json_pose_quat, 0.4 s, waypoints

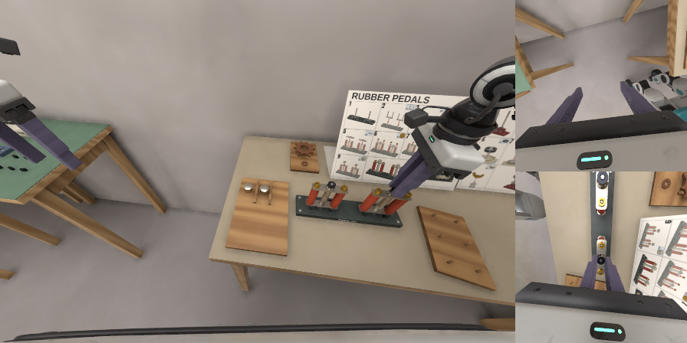R 403 -364 143, 0 0 -100, 96 -27 0, 18. L 433 453 229, 0 0 -100, -22 -98 0, 92. Base. Head -1 48. Camera 148 -1 499, 67 -1 -75, -2 -100 0
{"right": {"position": [0.403, -0.364, 0.143], "rotation": [0.000, -0.798, -0.602, -0.002], "gripper": 0.018}, "left": {"position": [0.433, 0.453, 0.229], "rotation": [0.000, 0.994, -0.110, 0.002], "gripper": 0.092}, "base": [0.000, 0.000, 0.000], "head": [-0.016, 0.842]}

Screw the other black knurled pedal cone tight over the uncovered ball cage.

{"right": {"position": [0.403, -0.365, 0.141], "rotation": [-0.002, -0.915, -0.404, 0.002], "gripper": 0.000}, "left": {"position": [0.434, 0.453, 0.229], "rotation": [-0.002, 0.994, -0.113, 0.001]}, "base": [0.000, 0.000, 0.001]}
